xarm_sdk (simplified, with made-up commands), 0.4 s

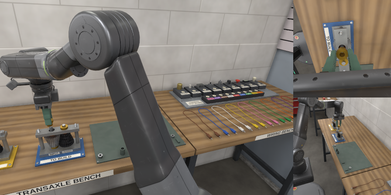R 552 298 147, 0 0 -100, 100 -3 0, 26. Base. Camera -138 215 564, 82 -36 -45, -38 -92 6
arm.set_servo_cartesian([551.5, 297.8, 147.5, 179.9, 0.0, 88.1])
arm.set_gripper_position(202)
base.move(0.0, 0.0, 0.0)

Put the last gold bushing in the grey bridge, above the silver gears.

arm.set_servo_cartesian([551.4, 295.8, 147.7, 179.9, -0.1, 88.1])
arm.set_gripper_position(7)
base.move(-0.1, 0.2, 0.0)
